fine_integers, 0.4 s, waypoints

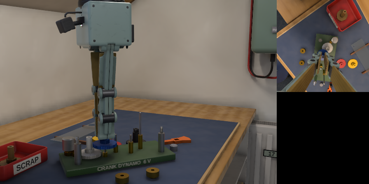R 902 -85 90, 0 0 -100, 75 -66 0, 11. Camera 570 426 259, 44 -88 -16, -89 -45 0
90232,-8475,8964,-28581,-12966,52,1082

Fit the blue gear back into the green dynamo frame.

90243,-8485,7947,-28590,-12966,20,0
